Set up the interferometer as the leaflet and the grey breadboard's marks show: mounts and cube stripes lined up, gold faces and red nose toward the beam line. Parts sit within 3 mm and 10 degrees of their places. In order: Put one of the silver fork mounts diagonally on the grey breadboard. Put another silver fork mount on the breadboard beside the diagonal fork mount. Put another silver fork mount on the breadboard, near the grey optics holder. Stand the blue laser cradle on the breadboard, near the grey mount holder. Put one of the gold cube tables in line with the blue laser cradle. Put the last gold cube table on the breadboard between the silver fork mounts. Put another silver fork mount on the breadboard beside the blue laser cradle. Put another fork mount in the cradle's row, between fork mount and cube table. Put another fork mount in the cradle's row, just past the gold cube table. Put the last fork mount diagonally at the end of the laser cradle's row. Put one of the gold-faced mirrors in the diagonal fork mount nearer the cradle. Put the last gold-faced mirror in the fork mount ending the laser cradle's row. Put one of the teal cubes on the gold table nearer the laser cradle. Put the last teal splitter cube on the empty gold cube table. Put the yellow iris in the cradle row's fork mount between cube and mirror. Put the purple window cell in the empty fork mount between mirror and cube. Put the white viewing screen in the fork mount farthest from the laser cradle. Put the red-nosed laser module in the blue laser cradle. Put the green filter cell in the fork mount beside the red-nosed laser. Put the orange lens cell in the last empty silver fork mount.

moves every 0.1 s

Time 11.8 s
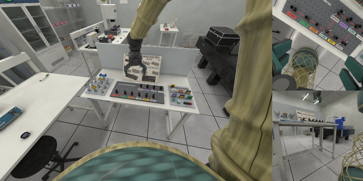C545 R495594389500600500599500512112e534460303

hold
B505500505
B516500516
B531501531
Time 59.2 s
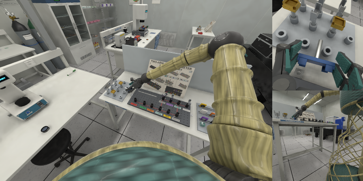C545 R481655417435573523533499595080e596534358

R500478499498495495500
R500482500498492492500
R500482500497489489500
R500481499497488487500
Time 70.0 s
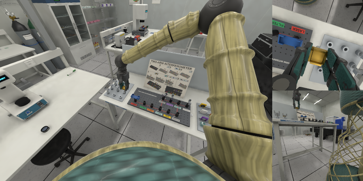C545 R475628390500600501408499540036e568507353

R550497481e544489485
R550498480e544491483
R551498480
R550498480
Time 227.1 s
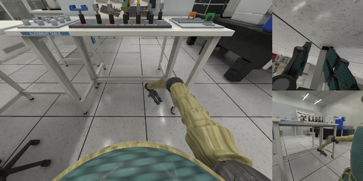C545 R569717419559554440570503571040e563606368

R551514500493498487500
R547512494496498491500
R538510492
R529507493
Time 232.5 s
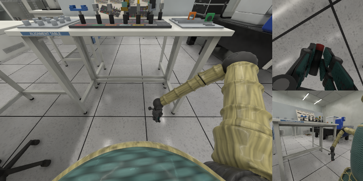C545 R546701357508600496571498570021e623553350

R505492470503500506500
R503495481
R501498492
R501499498
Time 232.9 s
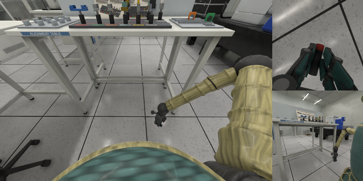C545 R548698346500600500571500571021e631554344

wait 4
R500500500
hold
hold
hold
R500499500
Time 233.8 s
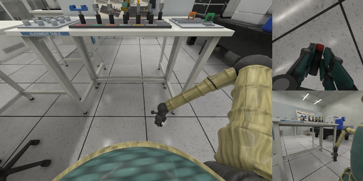C545 R548698346500600500571500571021e631554344

R500497500
R500493500e502494499
R500489500e502491499
R500487500e500486501
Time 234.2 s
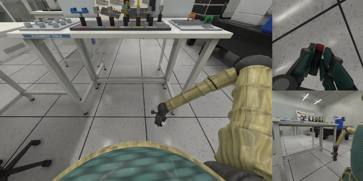C545 R548698346500600500571500571021e632554343

R500485500e499484501
R500481500e500481500
R500478500e501478499
R500475500e501476498
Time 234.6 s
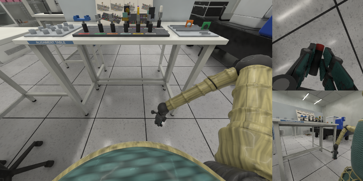C545 R548697346500600500571500571021e632554343

R500478500e501479499
R500479500e500480500
R500479500e500479500
R500479500e500479500
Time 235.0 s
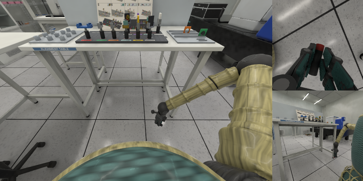C545 R548696346500600500571500571021e632553343

R500480499e500480500
R500481499e500481500
R500482500e500482500
R500482500e500482500
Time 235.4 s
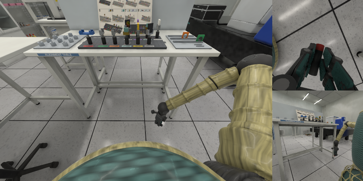C545 R548696346500600500571500571021e632553343

R499481500e500481500
R499483500e500482501
R500482500e500482501
R500480500e501480500
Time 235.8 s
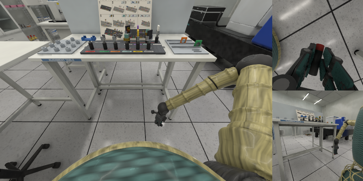C545 R548697346500600500571500571021e632554343

R500479500e500479500
R500479500e500479500
R500478500e500478500
R500478500e500478500
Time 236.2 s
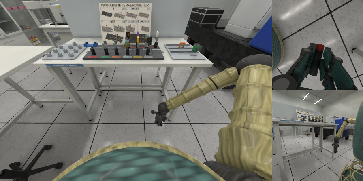C545 R548697346500600500571500571021e632553343

R500477500e500478500
R500478500e500478500
R499480500e499480501
R499479500e500479500
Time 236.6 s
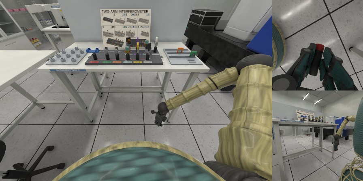C545 R548697346500600500571500571021e632554343

R500480500e501480499
R500482499e500482500
R500483499e501483500
R500481500e500481500
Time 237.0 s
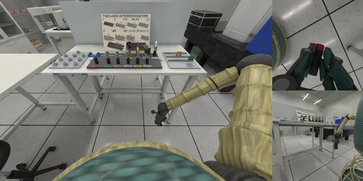C545 R548696345500600500571500571021e632553343

R500480500e500480500
R500481500e500481500
R500482500e500482500
R500482500e500482500
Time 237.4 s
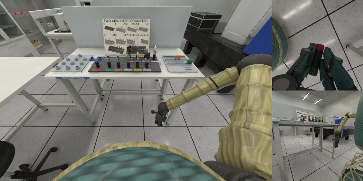C545 R548696346500600500571500571021e632553343

R499481500e500482500
R499482500e499482501
R500482500e500481500
R500483500e500483500
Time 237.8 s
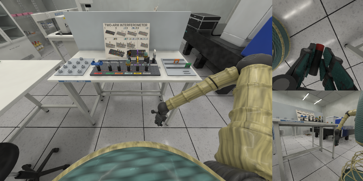C545 R548696346500600500571500571021e632553343

R500483499e501484500
R500480500e500480500
R500480500e500480500
R499480500e500481500
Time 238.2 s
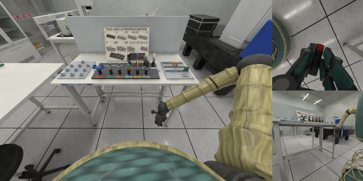C545 R548697346500600500571500571021e632553343

R500481500e500481500
R500481500e500481500
R500482500e500482500
R499483500e500482501
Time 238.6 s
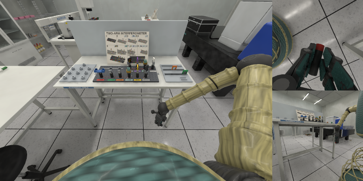C545 R548697346500600500571500571021e632553343

R499485500e499484502
R500488500e499487502
R500492500e501493500
R500495500e501496499
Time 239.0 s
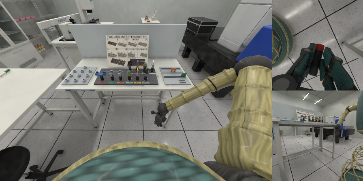C545 R548699346500600500571500571021e631554344

Re501498499
hold
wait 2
R500498500
R500494500e500494500
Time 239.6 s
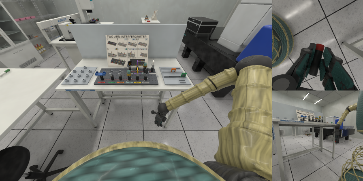C545 R548698346500600500571500571021e632554343

R499488499e499488501
R499482500e499482501
R500478500e500478500
R500473500e501474498
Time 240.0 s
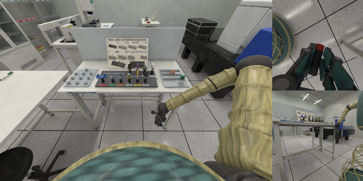C545 R548698346500600500571500571021e632554343

R500475499e501476498
R500478499e501479499
R499480500e500479501
R499480500e499479501
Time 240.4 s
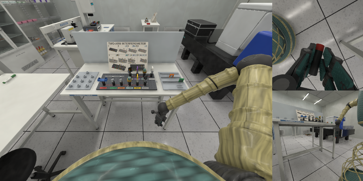C545 R548697346500600500571500571021e632554343

R500480500e500480500
R500479500e501480499
R500480500e500481500
R499481499e500480501
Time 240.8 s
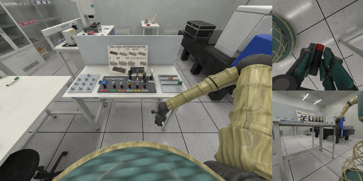C545 R548696346500600500571500571021e632552343

R499479500e500479500
R500481500e500481500
R500481500e500481500
R500481500e500481500
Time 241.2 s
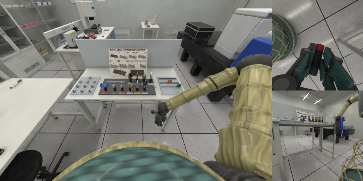C545 R548697346500600500571500571021e632553343

R500481500e500481500
R500482499e501482500
R499485499e499484502
R499490500e499489502
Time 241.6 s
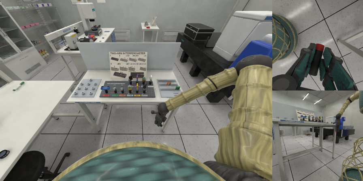C545 R548698346500600500571500571021e632554343

Re500495501
hold
hold
hold
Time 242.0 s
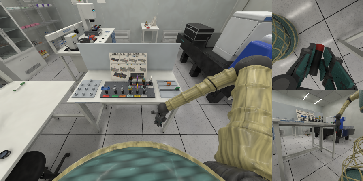C545 R548699346500600500571500571021e631554344

R497493499
R493487499501501500500
R487477499501504501500
R482469498501508501500
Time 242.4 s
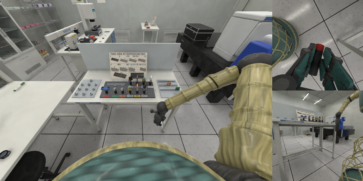C545 R544691345499600501574500568021e631551343

R479462497502513501500
R477459497503517502500e504486493
R476458497503519502500e504487494
R477458497503519502500
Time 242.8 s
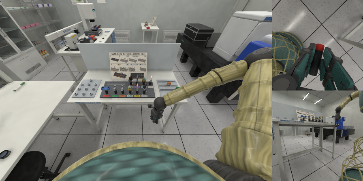C545 R534674344498600506588499547021e632545341

R476457498503519502500
R475457498503519502500
R476458498503518501500e490480501
R476458498503518501500e487479502
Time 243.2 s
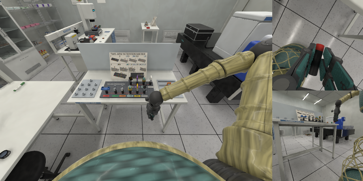C545 R524655343498599511598500521021e629536341

R475459499504519501500e482476504
R473459501504519500500e475473507
R470461504503518500500e469473508
R467464508503518500500e465472509
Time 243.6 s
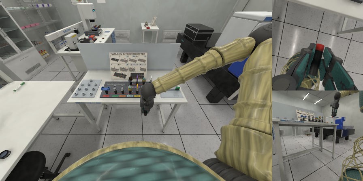C545 R514640344501599516600500496021e618524343

R466468512504519500500e461475510
R465471515504519499500e458476511
R463476518504519499500e454479511
R461480521504518499500e453483511
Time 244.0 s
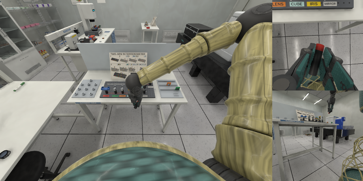C545 R497626351509597521593500464021e600514348

R461484524504518499500e452487511
R461488526503518499500e451490511
R462493528503519498500e451494511
R461495530504519498500e450497510
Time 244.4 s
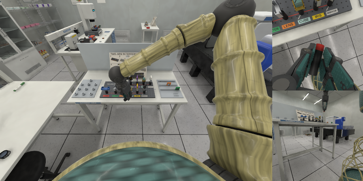C545 R482622361516596521582499442021e579509352

R462497530504518498500e451500509
R462498529503518498500e451502508
R462498529503518498500e451504507
R462498530503518497500e451506506
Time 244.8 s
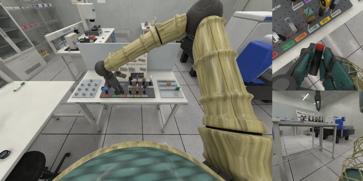C545 R463621375527594519560499420021e557510356

R462498530503518497500e451508504
R463498530503519497500e452511503
R463497530503518497500e452514502
R462498530502518497500e451516501
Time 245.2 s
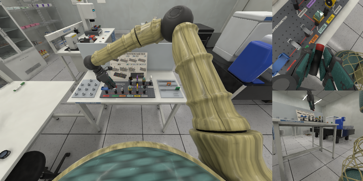C545 R447620388536592512535499406021e536515358

R462499529502518497500e450519500
R462498529502518496500e450522498
R464500529502517496500e451526497
R467503527502515497500e454529497
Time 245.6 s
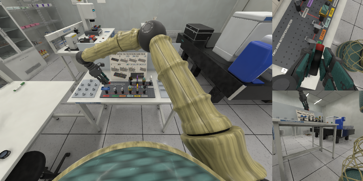C545 R431620401544590503508499400021e514526357

R474513522501510498500
R481523515501505499500
R490526509
R497522503
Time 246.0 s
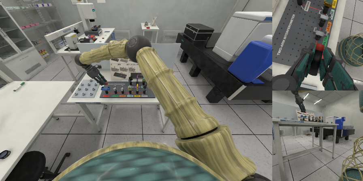C545 R424629406545589500500500400021e501538356

R501517501e501510503
R502513500e503510504
R501509500e502506502
R501505500
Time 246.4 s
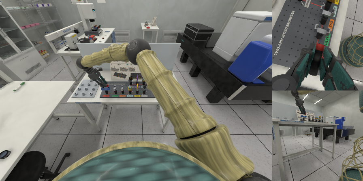C545 R424634406545589500501500400021e500541357

R500502500
R500502500
hold
hold
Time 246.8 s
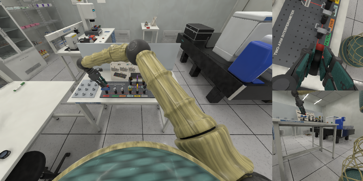C545 R424635407545589500501500400021e500542357

hold
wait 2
R500502501500500501500
R500504502
R500506502
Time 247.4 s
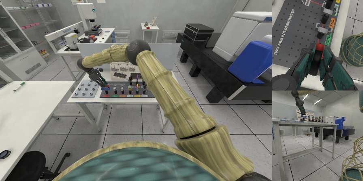C545 R424636407544590500501500400021e500542358

R500508500
R500509499
R500509499
R500507500
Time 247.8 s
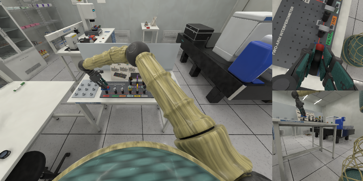C545 R424640407544590500501500400021e500544358

R500506500
hold
hold
hold
R500500500499500500517
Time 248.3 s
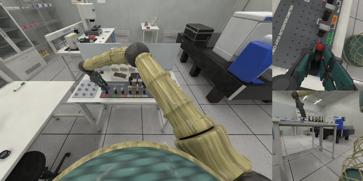C545 R424641407544590501501500400021e499545358

hold
hold
hold
hold
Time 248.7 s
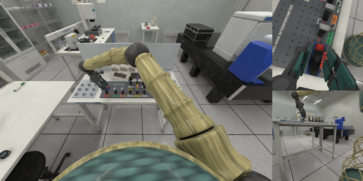C545 R424641407544590500501499400038e499546358

R500494500
R500486500e504493499
R501474500e507487499
R505466499500500501503e511479499
